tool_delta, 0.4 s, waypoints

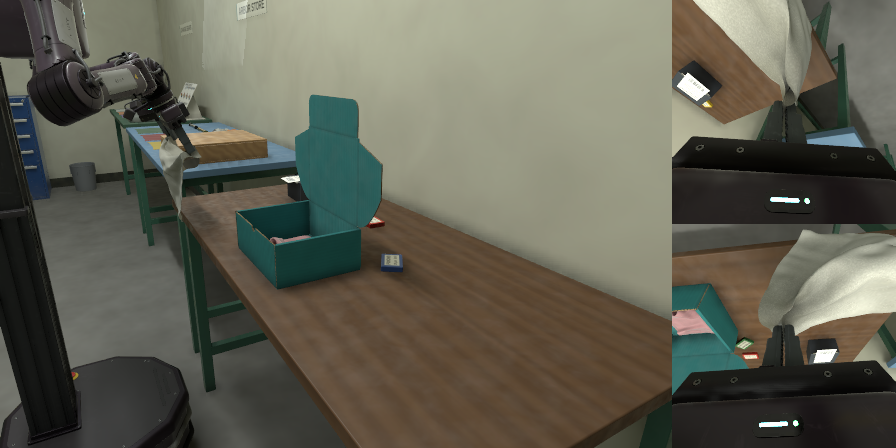R -398 210 1234, 36 91 20, -48 0 88, 2. L -516 209 1446, 30 91 29, -94 23 25, 4. Base. Camera 446, 0 33 94, 100 0 0

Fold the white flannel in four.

R471500527500502500498 L481476526500506498497 B500500500
